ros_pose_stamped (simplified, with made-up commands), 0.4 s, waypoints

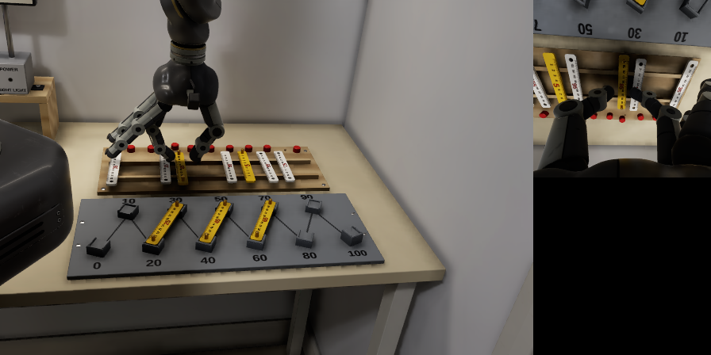R 589 94 49, -2 2 -100, -63 78 3, 25, tips 0 -26 176, 30 124 157, 0 23 178, -30 123 158. Camera -144 -406 520, 79 35 -50, 45 -89 10
pose: {position: {x: 0.5886, y: 0.0943, z: 0.0492}, orientation: {x: 0.335, y: -0.942, z: -0.015, w: 0.006}}
gripper: {position: 0.0252}
thumb: {thumb_x: 0.0000, thumb_y: -0.0257, thumb_z: 0.1758}
index: {index_x: 0.0303, index_y: 0.1243, index_z: 0.1571}
middle: {middle_x: 0.0000, middle_y: 0.0228, middle_z: 0.1782}
ring: {ring_x: -0.0303, ring_y: 0.1235, ring_z: 0.1582}

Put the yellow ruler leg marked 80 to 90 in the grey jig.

pose: {position: {x: 0.5910, y: 0.0907, z: 0.0494}, orientation: {x: 0.334, y: -0.942, z: -0.012, w: 0.002}}
gripper: {position: 0.0208}
thumb: {thumb_x: 0.0000, thumb_y: -0.0237, thumb_z: 0.1758}
index: {index_x: 0.0303, index_y: 0.1253, index_z: 0.1571}
middle: {middle_x: 0.0000, middle_y: 0.0217, middle_z: 0.1782}
ring: {ring_x: -0.0303, ring_y: 0.1245, ring_z: 0.1572}
